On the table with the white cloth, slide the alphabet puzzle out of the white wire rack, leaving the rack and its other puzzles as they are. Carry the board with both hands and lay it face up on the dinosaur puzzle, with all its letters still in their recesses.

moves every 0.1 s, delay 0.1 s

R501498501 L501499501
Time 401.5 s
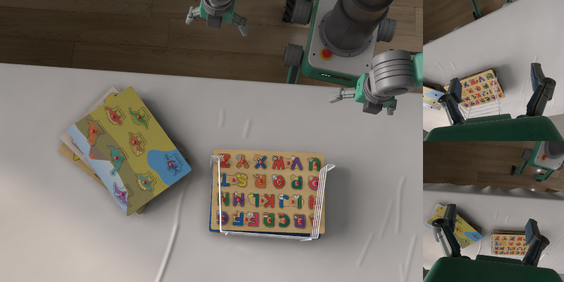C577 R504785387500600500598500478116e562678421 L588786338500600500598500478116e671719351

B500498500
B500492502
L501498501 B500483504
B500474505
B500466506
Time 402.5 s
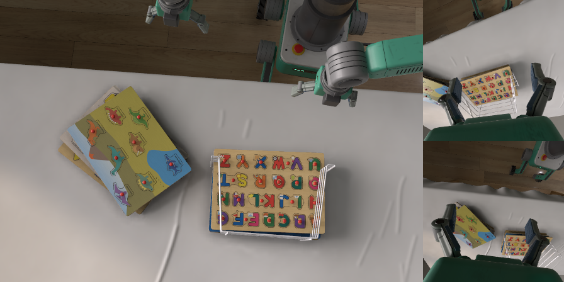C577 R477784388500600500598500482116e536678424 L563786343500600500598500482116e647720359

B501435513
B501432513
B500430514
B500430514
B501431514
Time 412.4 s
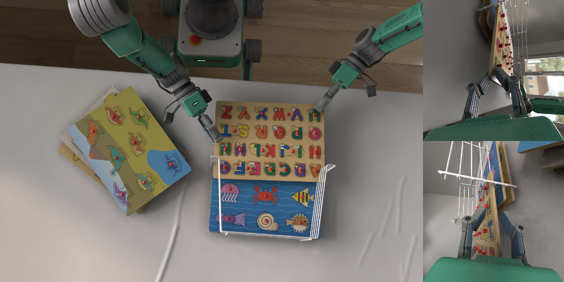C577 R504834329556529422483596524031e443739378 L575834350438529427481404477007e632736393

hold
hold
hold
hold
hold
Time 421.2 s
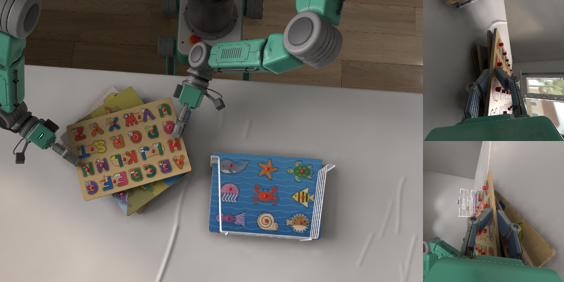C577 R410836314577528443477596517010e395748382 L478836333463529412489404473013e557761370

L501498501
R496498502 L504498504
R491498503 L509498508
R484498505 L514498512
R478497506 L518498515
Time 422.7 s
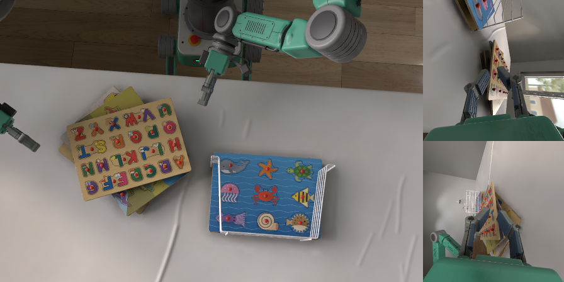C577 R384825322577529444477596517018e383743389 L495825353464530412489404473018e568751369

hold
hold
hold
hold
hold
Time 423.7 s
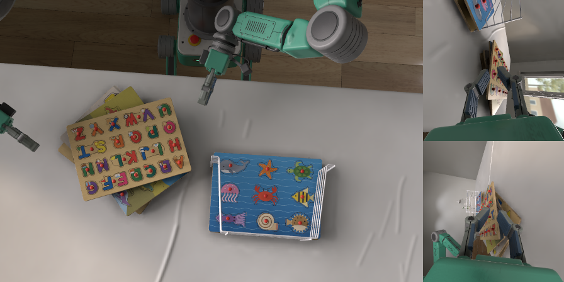C577 R384825322577529444477596517018e383743389 L495825353464530412489404473018e568752369

done
